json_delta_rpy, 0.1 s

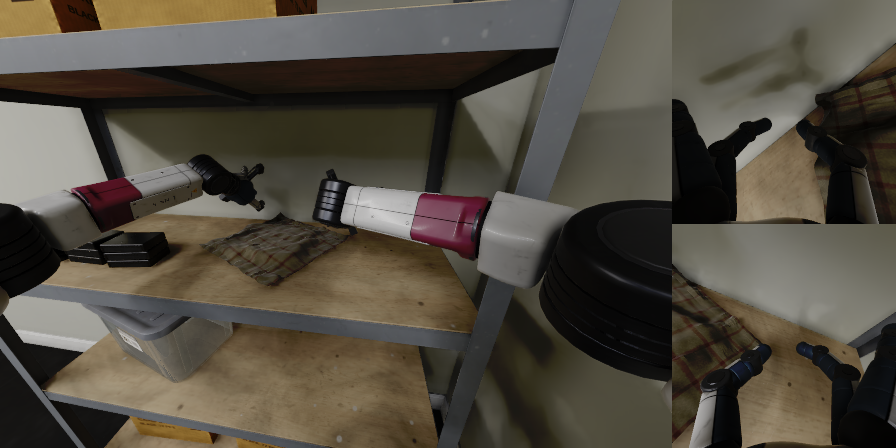R 839 165 1046, 91 13 -40, 31 -85 43, 29, tips 0 -24 145, 23 102 129, 0 22 146, -23 102 129. L 894 495 1054, 87 15 -46, -25 -69 -68, 28, tips 0 24 145, 23 -102 129, 0 -22 146, -23 -103 129. Camera 280 27 1252, 88 28 -38, 30 -95 0

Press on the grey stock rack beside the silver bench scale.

{"right": {"position": {"x": -19.9, "y": -2.3, "z": 6.6}, "rotation": {"roll": 0.0, "pitch": 0.7, "yaw": -0.2}}, "left": {"position": {"x": -17.3, "y": 6.1, "z": 6.1}, "rotation": {"roll": -0.7, "pitch": 0.0, "yaw": -0.8}}}
